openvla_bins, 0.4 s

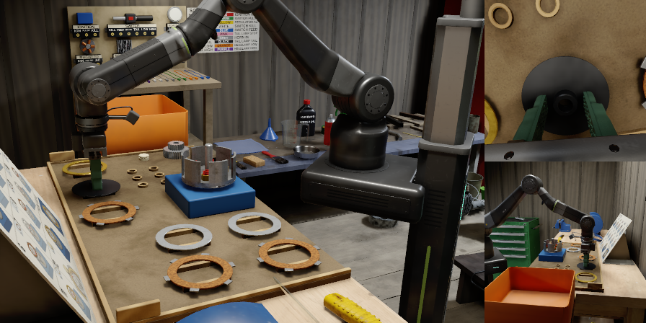R -326 43 1219, -2 95 32, 30 31 -90, 42. Base. Camera 1357, 2 -95 -32

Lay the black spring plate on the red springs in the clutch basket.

128 128 128 126 128 128 52 128 128 128
